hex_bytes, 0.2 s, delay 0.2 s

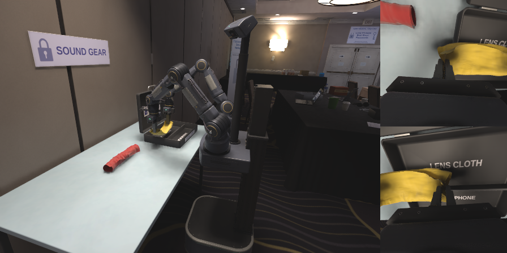R -152 489 1460, -3 100 -8, 34 9 94, 10. L -222 488 1265, 3 100 8, 34 -8 94, 4. Base. Camera 615, 1 33 94, 100 -4 0

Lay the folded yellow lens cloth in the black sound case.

800800800800800800FD5800800800800800800F0C7A96C6802
